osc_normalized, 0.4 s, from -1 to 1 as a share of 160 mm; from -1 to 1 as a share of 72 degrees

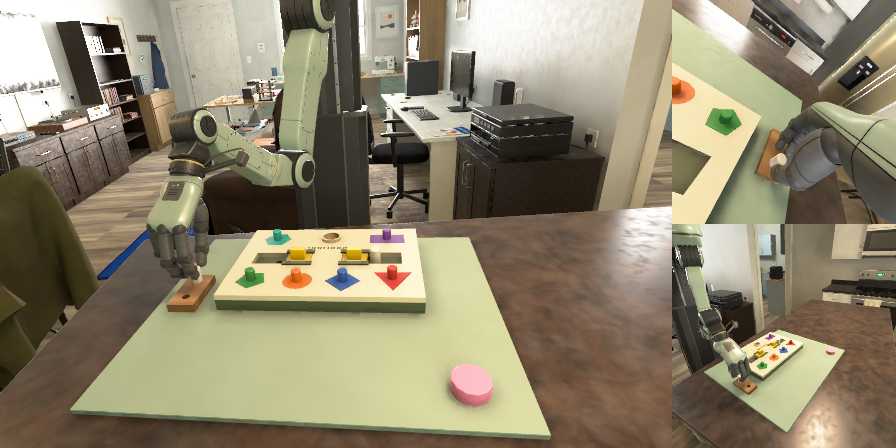R 606 -160 63, 0 0 -100, 100 -10 0, 24, tips 20 35 149, 31 78 150, 8 77 150, -13 48 80. Base. Camera 1224 211 426, -90 -14 -41, -12 99 -7

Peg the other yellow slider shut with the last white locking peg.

[0.001, 0.002, -0.023, 0.000, 0.000, 0.000, 0.84, -0.005, 0.038, 0.000, 0.000, -0.040, 0.000, 0.000, -0.049, 0.001, 0.000, 0.000, 0.000, 0.000, 0.000, 0.000]
